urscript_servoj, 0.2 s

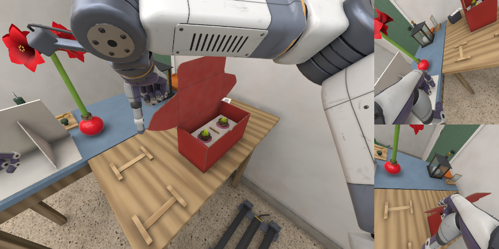R joints 121 8 -82 103 87 -98 95, 433 79 1087, -3 1 -100, 100 -2 -3, 72, tips 15 -12 123, 15 105 124, 6 44 75, -10 40 66, -21 39 60. L joints -15 59 58 127 88 -101 -4, 344 442 958, 1 0 -100, -94 34 -1, 25, tips 16 -19 107, 17 -75 107, 6 -43 74, -10 -40 66, -21 -39 59. Torso joints 575. Base. Head -4 40. Camera 135 -4 1296, 77 -5 -64, -6 -100 0
servoj([2.1066, 0.1461, -1.4344, 1.7906, 1.5232, -1.7120, 1.6612]) # right
rq_move(65) # right
set_thumb([0.015, -0.012, 0.123]) # right
set_index([0.015, 0.105, 0.124]) # right
set_middle([0.006, 0.044, 0.075]) # right
set_ring([-0.010, 0.040, 0.066]) # right
set_little([-0.021, 0.039, 0.060]) # right
servoj([-0.2681, 1.0237, 1.0094, 2.2201, 1.5312, -1.7643, -0.0669]) # left
rq_move(190) # left
set_thumb([0.016, -0.019, 0.107]) # left
set_index([0.017, -0.075, 0.107]) # left
set_middle([0.006, -0.043, 0.074]) # left
set_ring([-0.010, -0.040, 0.066]) # left
set_little([-0.021, -0.039, 0.059]) # left
set_torso([0.575])
set_base([0.000, 0.000, 0.0000])
set_head([-0.0622, 0.6974])

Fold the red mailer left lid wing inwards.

servoj([2.1138, 0.0769, -1.4779, 1.7614, 1.4909, -1.7224, 1.7320]) # right
set_thumb([0.015, -0.013, 0.123]) # right
set_index([0.015, 0.106, 0.124]) # right
set_middle([0.006, 0.044, 0.074]) # right
set_ring([-0.010, 0.040, 0.067]) # right
set_little([-0.021, 0.038, 0.060]) # right
servoj([-0.2673, 1.0239, 1.0092, 2.2215, 1.5321, -1.7636, -0.0649]) # left
set_thumb([0.016, -0.019, 0.106]) # left
set_ring([-0.010, -0.040, 0.065]) # left
set_base([0.000, 0.000, -0.0001])
set_head([-0.0607, 0.6955])
